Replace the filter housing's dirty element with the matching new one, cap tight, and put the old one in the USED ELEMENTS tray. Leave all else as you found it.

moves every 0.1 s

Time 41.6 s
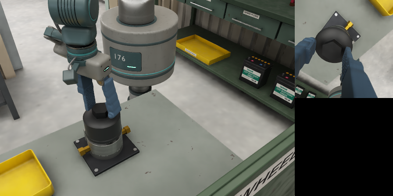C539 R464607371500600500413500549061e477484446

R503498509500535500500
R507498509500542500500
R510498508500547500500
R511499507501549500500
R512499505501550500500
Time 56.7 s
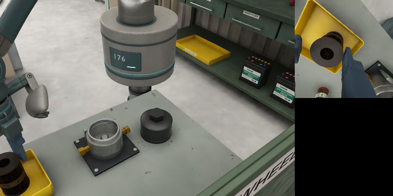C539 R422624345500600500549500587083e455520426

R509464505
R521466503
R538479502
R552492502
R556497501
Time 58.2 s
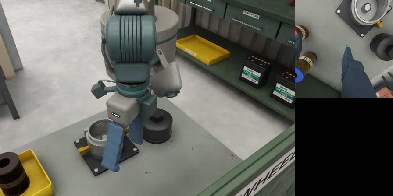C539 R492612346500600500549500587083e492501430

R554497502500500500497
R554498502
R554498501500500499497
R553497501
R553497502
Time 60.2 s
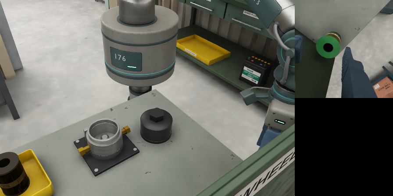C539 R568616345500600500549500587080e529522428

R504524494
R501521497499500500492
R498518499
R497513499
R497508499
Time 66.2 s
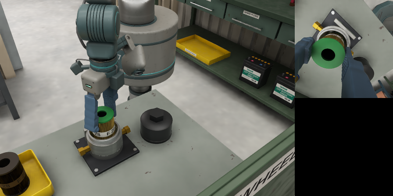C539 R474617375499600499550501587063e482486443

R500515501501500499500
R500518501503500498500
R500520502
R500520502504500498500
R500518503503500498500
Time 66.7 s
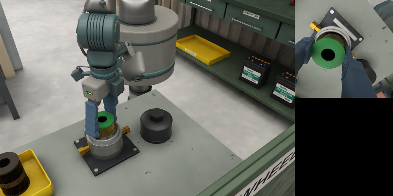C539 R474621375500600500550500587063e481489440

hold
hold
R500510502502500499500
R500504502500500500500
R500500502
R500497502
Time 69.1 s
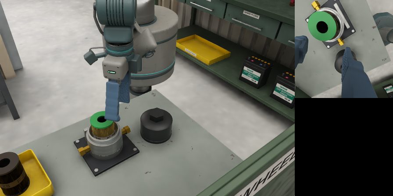C539 R485611381500600499518501598074e487480450

R534505518501467499500
R532505518500467500496
R526505515500469500500
R520506512500473499500
R515510509500483499500
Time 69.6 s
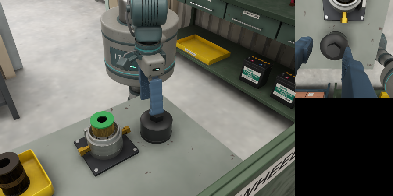C539 R499614389499600499466500594066e495479452

R513513508
R508509505
hold
hold
hold
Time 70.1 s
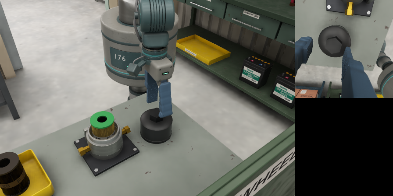C539 R504618391500600499457500590066e497480451

hold
hold
R500499501
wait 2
R500508499500500500489
R500517497500500500485
R500519497
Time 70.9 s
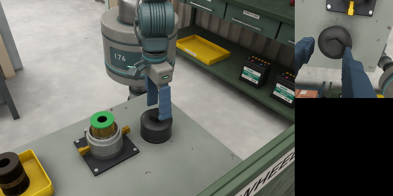C539 R504621390500600500457500590063e497482448

R500513498500500500492
R501510499
R501509500
R500505500
hold
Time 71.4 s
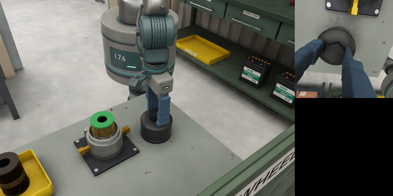C539 R505627389500600500457500590047e498486444

hold
R499502501500500500460
R500502501500500500460
R500502501500500500460
R500502501500500500490
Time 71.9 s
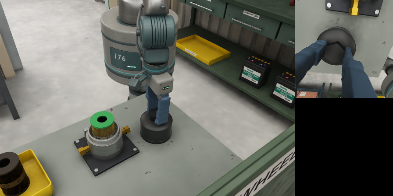C539 R505627388500600500457500590039e498486444

R499502501500500500490
R499502501500500500490
hold
hold
hold
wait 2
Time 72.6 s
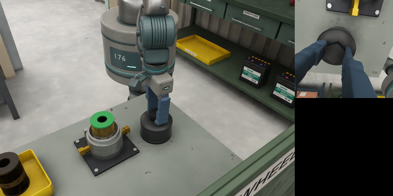C539 R505627388500600500458500591038e498486444

R499488502
R500474502
R500459502
R499452502
R497449500
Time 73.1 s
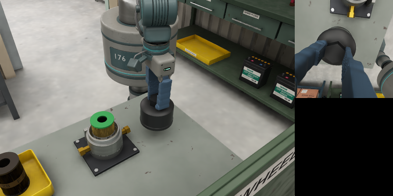C539 R504611388500600500457500590038e497479452

R494451498500499499500
R485457493500494499500
R474464488500488500500
R462477483500481500500
R455489480499476500500
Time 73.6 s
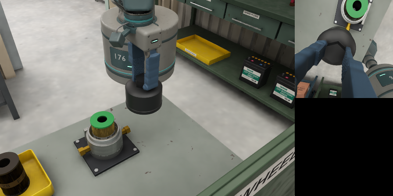C539 R494594384500600500443500582038e491473460

R452497479499474500500
R452498479499474500500
R454499480499475500500
R458500481499477501500
R470506487499484501500
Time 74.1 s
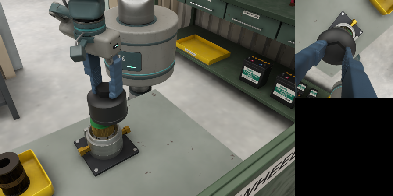C539 R468594371500600500411500546038e481479452

R483511493
R493508498499498500500
hold
hold
hold
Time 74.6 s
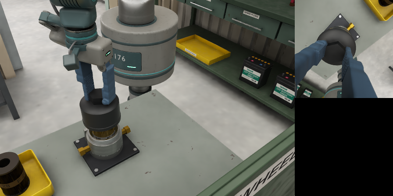C539 R466597370500600500409500543038e479481449

R500508502
R500517502
R501521502
R501518502
R500512502
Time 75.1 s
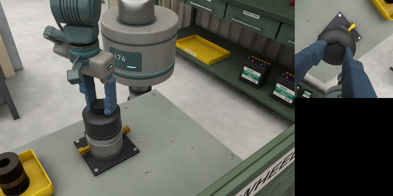C539 R466606370500600500410500543038e478484446

R500508502
R500506502
R500506502
R500503501
hold
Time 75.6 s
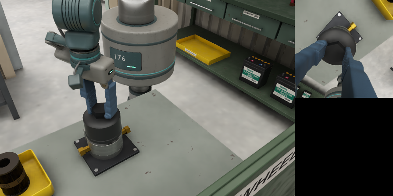C539 R466609370500600500410500543038e478486444

hold
R501501502500507500500
R501501503500515500500
R502501504500524500500
R503500505500531500500
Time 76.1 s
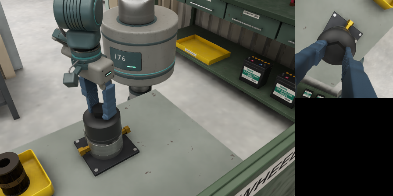C539 R466609371500600500423500564038e478485445

R505500505500540500500
R507500505500547500500
R508499504500551500500
R508499503501553500500
R508499501501553501500
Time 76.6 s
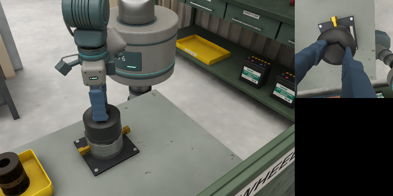C539 R470609373501600499499501600038e480484446

R508499500501552501500
R508499498501552501500
R507499497501552500500
R506499496501552500500
R505499495501553500500
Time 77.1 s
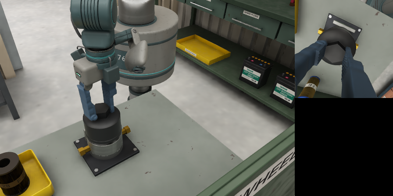C539 R474609371500600498581501559038e482484446

R503499494502553500500
R502499494502552500500
R500499493502551500500
R499499493502552500500
R497499494502552500500
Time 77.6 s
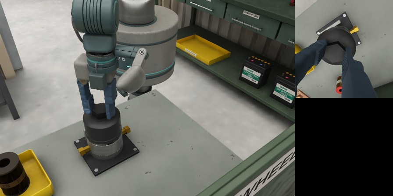C539 R475609367500600498595500469038e482486443

R496499494502552499500
R494499495502552499500
R493499496501552499500
R493499498501552499500
R492499499501552499500
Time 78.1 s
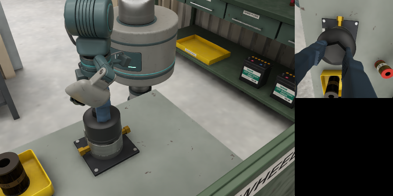C539 R472609364499600499530499405038e481488441

R492499501501552499500
R492499502501552499500
R492499504501552499500
R492499505501552499500
R493499507500552499500
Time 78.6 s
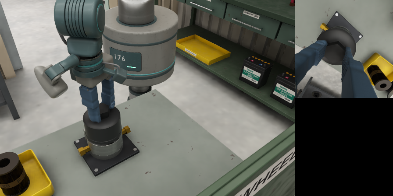C539 R467610365499600499440499420038e479489441

R494499508500551499500
R496499508500546499500
R498499507500539499500
R499499506500529499500
R500499505500520499500
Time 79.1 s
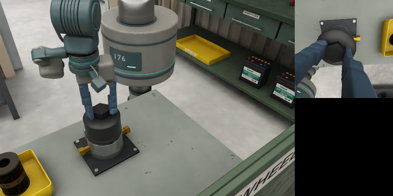C539 R465610367500600500403499474038e478488442

R500498503500511499500
hold
hold
R501499501500500499522
hold
hold
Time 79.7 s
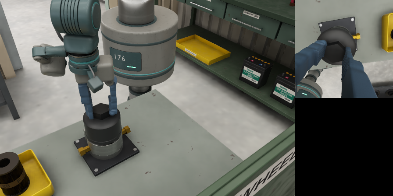C539 R465610368500600500401500484039e478487443

hold
hold
hold
R500499501
R498498501500498500500
R495496499500495500500
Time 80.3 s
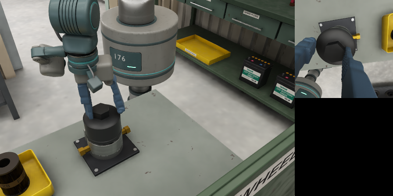C539 R465609368500600500402500482061e477488443

R494496497500488500500
R496497495500479500500
R501498493499467500500
R505498492499457499500
R508499492500449499500
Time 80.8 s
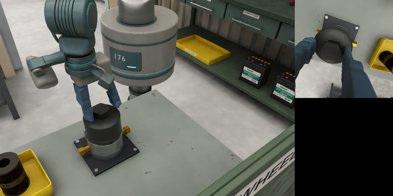C539 R465609364501600500425500433061e477489441

R510499492500445500500
R512499495499443500500
R513498498499443499500
R513498501499444499500
R514499502499444499500
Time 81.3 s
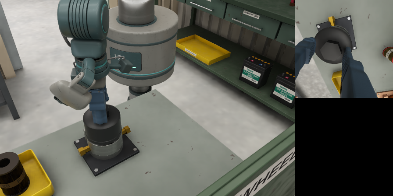C539 R471609361500600500508500400061e480490440

R513499506500443500500
R511498508500443500500
R510498511500443499500
R507499513500444499500
R504499514500444499500
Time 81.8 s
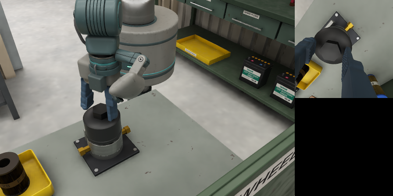C539 R477609366500600500594500465061e483488442

R502498514500443499500
R500498515500443499500
R497499516500444499500
R494499514500444499500
R491499513500443499500
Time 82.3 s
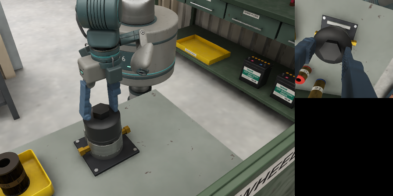C539 R476609373500600500578500562061e483484446

R489498511500443500500
R488498508500443500500
R487499505500443500500
R486499503500444499500
R486499501500447500500
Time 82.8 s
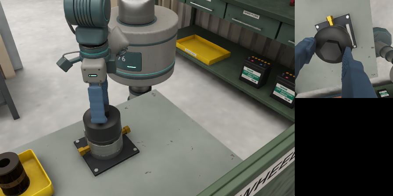C539 R469609375501600500487501599061e480483448

R488499499500451500500
R492499496500461500500
R496500495500472500490
R500502495500483500500
R502503496500492500460
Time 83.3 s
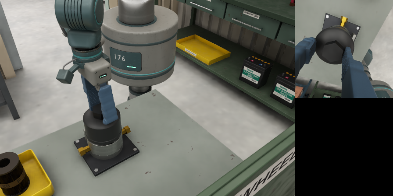C539 R467610373500600500437500578056e478484446

R502502498500497500460
R502501499499499500460
R501501501499500500490
R500501501499501500490
R500501501499501500490
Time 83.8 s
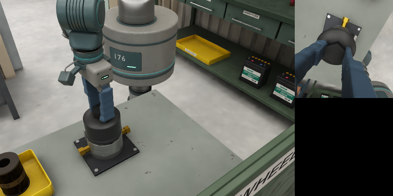C539 R467610372500600501436499577039e479485445

hold
hold
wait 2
R501500502499507500500
R502499502499515500500
R504499503499524500500
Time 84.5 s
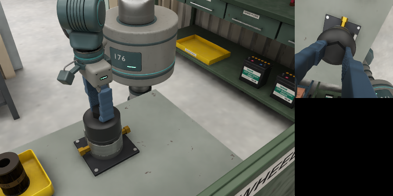C539 R467610372500600501444500583038e479485445

R505499503499531500500
R506499503499540500500
R508499502499547501500
R508499501500550501500
R508499499500551501500
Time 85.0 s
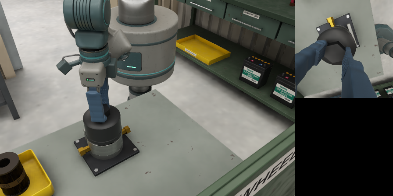C539 R471610373501600500515500599038e480484446

R507499498500551501500
R507499497500551501500
R505499495501551502500
R504499495501551502500
R503499494501551501500
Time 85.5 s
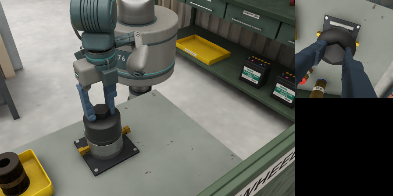C539 R474610371501600499583500555038e482485445

R501499494502551501500
R500499493502551501500
R498499494502551501500
R497499494502551501500
R496499495502552500500
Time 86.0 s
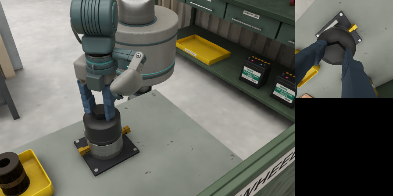C539 R474610366500600498590499457038e482487443

R494499496503552500500
R493499497503551500500
R493499498503551500500
R492499500502552499500
R492499501502552499500
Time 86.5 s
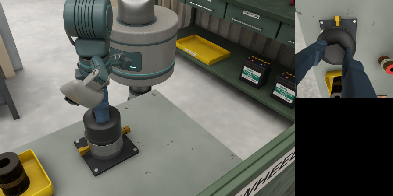C539 R471610364499600498519498402038e481489441

R492499503502551499500
R492499504502551498500
R493499505502552498500
R494499507501552498500
R495499508501550498500
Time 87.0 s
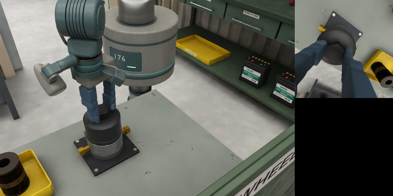C539 R467610365498600499439498420038e479489441

R497499508501545498500
R498499507501538498500
R499499506500530498500
R500499505500521498500
R500499503500511498500
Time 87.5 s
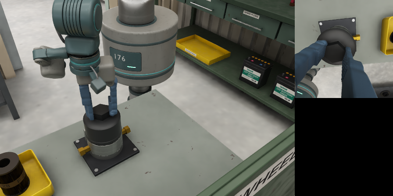C539 R465610367499600500402498481038e478488442

hold
hold
R501499501500500498522
hold
hold
hold
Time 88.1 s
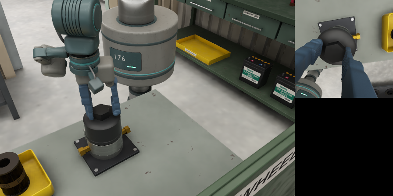C539 R465610368499600500401499484060e478488442

hold
hold
hold
R498498501500499500500
R496497499500496500500
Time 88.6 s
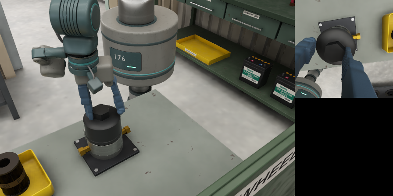C539 R465610368500600500402500483061e477488442

R495496497500488500500
R496497495500478499500
R500498493499466499500
R504498492499457500500
R508498492499450500500
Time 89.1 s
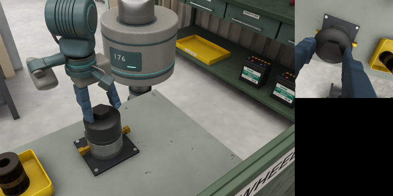C539 R465609364500600500426500433061e477489441

R511499492500445500500
R512499495500443500500
R513499497499443499500
R513498501499444499500
R513498503499444499500
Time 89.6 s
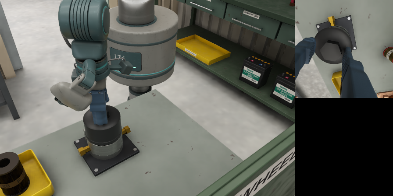C539 R471610361500600500508500400061e480491439

R513498505500443499500
R512499508500443499500
R510499511500443499500
R507498513499444499500
R504498514500444499500
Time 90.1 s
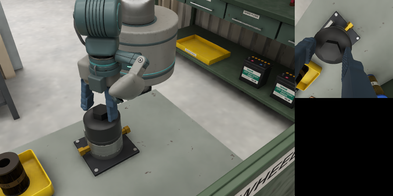C539 R477610365500600500590500456061e483488442

R502498515500443500500
R500499515500443500500
R497499515500444499500
R493499514500444499500
R491499513500443499500
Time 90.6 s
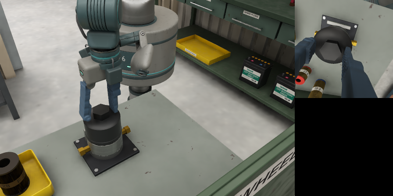C539 R476610372500600499584500554061e483484446

R490499511500443500500
R488498508500443500500
R487498506500443500500
R486499503500444499500
R486499501500447500500
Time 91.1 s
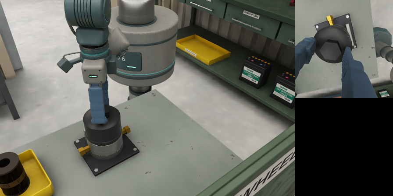C539 R469610375501600499487501599061e480483447

R488499498500451500500
R492499496500461500500
R496500495500472500490
R500502495500483500500
R502503496500492500460
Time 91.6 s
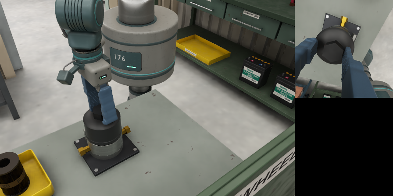C539 R467610373501600500438500578049e478485445

R502502498500497500460
R501501499499499500460
hold
R500501501499501500500
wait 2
R501500502499507500500
